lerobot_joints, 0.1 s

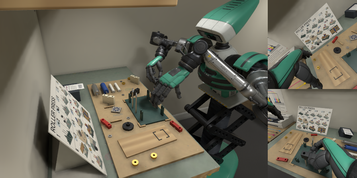R joints 113 59 -84 134 70 -60 95, 462 -28 986, 0 55 -83, 100 -1 -1, 12, tips 15 32 124, 23 58 126, 6 59 125, -10 42 56, -22 42 51. L joints 93 55 -49 108 66 -97 42, 558 237 1041, 0 0 -100, -100 0 0, 96, tips 15 12 123, 21 -106 124, 4 -106 125, -12 -107 122, -28 -104 102. Torso joints 160. Base. Camera 898 767 1415, -31 -82 -47, -94 35 1
{"right_j1.pos": 112.8, "right_j2.pos": 59.0, "right_j3.pos": -84.5, "right_j4.pos": 133.9, "right_j5.pos": 69.6, "right_j6.pos": -60.4, "right_j7.pos": 95.1, "right_grip.pos": 13, "right_thumb_x.pos": 14.9, "right_thumb_y.pos": 31.5, "right_thumb_z.pos": 123.8, "right_index_x.pos": 23.2, "right_index_y.pos": 58.3, "right_index_z.pos": 125.9, "right_middle_x.pos": 6.3, "right_middle_y.pos": 59.5, "right_middle_z.pos": 125.1, "right_ring_x.pos": -10.4, "right_ring_y.pos": 42.1, "right_ring_z.pos": 56.2, "right_little_x.pos": -21.9, "right_little_y.pos": 41.6, "right_little_z.pos": 50.9, "left_j1.pos": 93.4, "left_j2.pos": 55.4, "left_j3.pos": -48.7, "left_j4.pos": 108.0, "left_j5.pos": 66.4, "left_j6.pos": -97.2, "left_j7.pos": 41.7, "left_grip.pos": 100, "left_thumb_x.pos": 15.1, "left_thumb_y.pos": 12.0, "left_thumb_z.pos": 123.1, "left_index_x.pos": 21.1, "left_index_y.pos": -105.7, "left_index_z.pos": 124.2, "left_middle_x.pos": 4.0, "left_middle_y.pos": -106.2, "left_middle_z.pos": 125.3, "left_ring_x.pos": -12.5, "left_ring_y.pos": -106.9, "left_ring_z.pos": 121.5, "left_little_x.pos": -28.1, "left_little_y.pos": -104.4, "left_little_z.pos": 102.2, "t1.pos": 159.9, "forward.pos": 0.0, "left.pos": 0.0, "turn_left.pos": 0.0}

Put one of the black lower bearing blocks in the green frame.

{"right_j1.pos": 112.3, "right_j2.pos": 58.8, "right_j3.pos": -84.6, "right_j4.pos": 134.3, "right_j5.pos": 68.5, "right_j6.pos": -61.0, "right_j7.pos": 98.3, "right_grip.pos": 0, "right_thumb_x.pos": 18.1, "right_thumb_y.pos": 55.5, "right_thumb_z.pos": 114.3, "right_index_x.pos": 20.7, "right_index_y.pos": 43.0, "right_index_z.pos": 119.9, "right_middle_x.pos": 5.6, "right_middle_y.pos": 47.9, "right_middle_z.pos": 119.9, "right_ring_x.pos": -10.6, "right_ring_y.pos": 42.3, "right_ring_z.pos": 56.0, "right_little_x.pos": -21.5, "right_little_y.pos": 41.6, "right_little_z.pos": 50.8, "left_j1.pos": 93.4, "left_j2.pos": 55.4, "left_j3.pos": -48.7, "left_j4.pos": 108.0, "left_j5.pos": 66.4, "left_j6.pos": -97.2, "left_j7.pos": 41.7, "left_grip.pos": 100, "left_thumb_x.pos": 15.1, "left_thumb_y.pos": 12.0, "left_thumb_z.pos": 123.1, "left_index_x.pos": 21.1, "left_index_y.pos": -105.7, "left_index_z.pos": 124.2, "left_middle_x.pos": 4.0, "left_middle_y.pos": -106.2, "left_middle_z.pos": 125.3, "left_ring_x.pos": -12.5, "left_ring_y.pos": -106.9, "left_ring_z.pos": 121.5, "left_little_x.pos": -28.1, "left_little_y.pos": -104.4, "left_little_z.pos": 102.2, "t1.pos": 159.9, "forward.pos": 0.1, "left.pos": -0.2, "turn_left.pos": 0.0}
